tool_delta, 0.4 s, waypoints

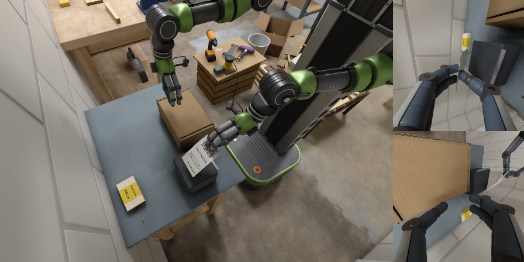R -74 500 436, 20 76 -62, 41 -64 -65, 39, tips 0 -29 146, 12 28 147, -12 28 147. L 57 494 257, -81 37 -45, 32 93 19, 0, tips 0 6 145, 12 -6 147, -12 -7 146. Base. Camera 662, 2 85 53, 100 -2 0

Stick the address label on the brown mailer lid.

R498497498499500503501t500500500i500500500m500500500 L507499498500500500500t500486493i500512494m500511496 B500500500
